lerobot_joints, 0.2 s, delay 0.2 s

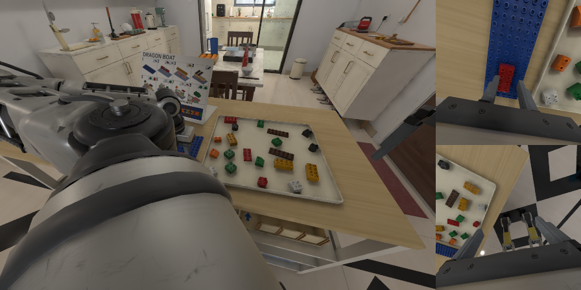R joints 112 9 -88 86 -69 96 -102, 402 27 263, 0 0 -100, 0 -100 0, 110. L joints 83 135 -105 138 78 -73 55, 130 447 48, 1 1 -100, 77 -64 0, 38. Torso joints 369. Base. Head 62 44. Camera 79 72 446, 34 63 -70, 88 -47 0
{"right_j1.pos": 111.6, "right_j2.pos": 9.0, "right_j3.pos": -88.4, "right_j4.pos": 85.7, "right_j5.pos": -69.0, "right_j6.pos": 96.3, "right_j7.pos": -101.7, "right_grip.pos": 100, "left_j1.pos": 83.4, "left_j2.pos": 135.4, "left_j3.pos": -104.5, "left_j4.pos": 138.4, "left_j5.pos": 78.0, "left_j6.pos": -73.3, "left_j7.pos": 54.6, "left_grip.pos": 34, "t1.pos": 369.5, "forward.pos": 0.0, "left.pos": 0.0, "turn_left.pos": 0.0, "pan.pos": 61.7, "tilt.pos": 44.4}

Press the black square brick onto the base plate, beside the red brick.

{"right_j1.pos": 111.6, "right_j2.pos": 9.0, "right_j3.pos": -88.4, "right_j4.pos": 85.8, "right_j5.pos": -69.0, "right_j6.pos": 96.3, "right_j7.pos": -101.7, "right_grip.pos": 100, "left_j1.pos": 86.9, "left_j2.pos": 112.9, "left_j3.pos": -101.5, "left_j4.pos": 135.3, "left_j5.pos": 74.8, "left_j6.pos": -76.5, "left_j7.pos": 66.1, "left_grip.pos": 34, "t1.pos": 369.6, "forward.pos": 0.0, "left.pos": 0.0, "turn_left.pos": 0.0, "pan.pos": 61.5, "tilt.pos": 44.4}
